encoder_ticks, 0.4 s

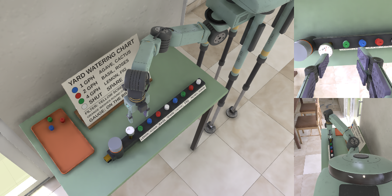R joints 6 109 -76 51 -84 112 132, 819 218 192, 1 0 -100, -100 -9 -1, 54. Torso joints 608. Base. Camera 1064 680 1160, -28 -45 -85, -85 53 0
2120,3284,1178,2623,1090,3319,3554,54,608,0,0,2048

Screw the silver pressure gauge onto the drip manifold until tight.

2162,3293,1185,2700,1131,3322,3600,54,609,0,0,2048
